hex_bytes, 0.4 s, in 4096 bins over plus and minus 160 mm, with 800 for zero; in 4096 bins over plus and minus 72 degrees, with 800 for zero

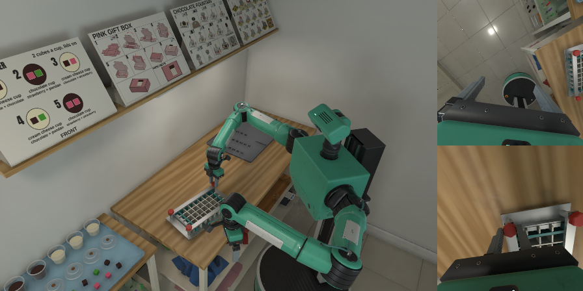R 0 1255 1362, -1 100 0, 70 0 -72, 30. L 66 1010 759, 0 100 0, -25 0 97, 110. Base. Camera 1329, 1 59 81, 100 -2 0

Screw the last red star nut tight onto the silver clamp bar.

8048087F98027FED01FFF7FD8047FD800800800000800800800
